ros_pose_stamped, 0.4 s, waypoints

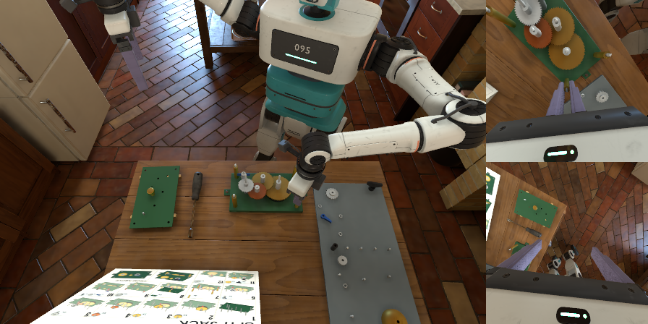R 450 -361 357, 0 0 -100, -68 -73 0, 128. L 457 164 72, 0 0 -100, -99 11 0, 13. Base. Camera 844 210 812, -47 -30 -83, -49 87 -3
right_pose: {position: {x: 0.4502, y: -0.3607, z: 0.3569}, orientation: {x: -0.930, y: 0.366, z: 0.001, w: 0.000}}
right_gripper: {position: 0.1280}
left_pose: {position: {x: 0.4575, y: 0.1635, z: 0.0719}, orientation: {x: 0.669, y: -0.744, z: -0.001, w: 0.001}}
left_gripper: {position: 0.0134}
base: {forward: 0.0000, left: 0.0000, turn_left: 0.000}

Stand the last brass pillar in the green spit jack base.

right_pose: {position: {x: 0.4499, y: -0.3609, z: 0.3570}, orientation: {x: -0.930, y: 0.367, z: 0.003, w: 0.000}}
left_pose: {position: {x: 0.4573, y: 0.1634, z: 0.0716}, orientation: {x: 0.668, y: -0.744, z: 0.001, w: 0.000}}
left_gripper: {position: 0.0283}
base: {forward: 0.0001, left: 0.0000, turn_left: 0.000}
